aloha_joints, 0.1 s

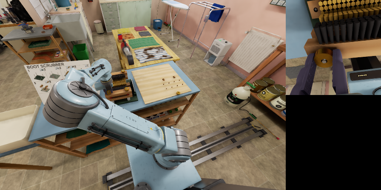R joints -69 49 -68 103 29 77 141, 504 226 145, 0 0 -100, 1 -100 0, 27. Torso joints 484. Base. Head -19 52. Camera 11 160 665, 59 -20 -78, -32 -95 0
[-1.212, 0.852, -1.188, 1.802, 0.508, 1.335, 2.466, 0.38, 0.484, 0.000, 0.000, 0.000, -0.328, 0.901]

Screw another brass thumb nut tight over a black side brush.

[-1.266, 0.942, -1.320, 1.818, 0.570, 1.451, 2.754, 0.00, 0.484, 0.000, 0.000, 0.000, -0.329, 0.900]
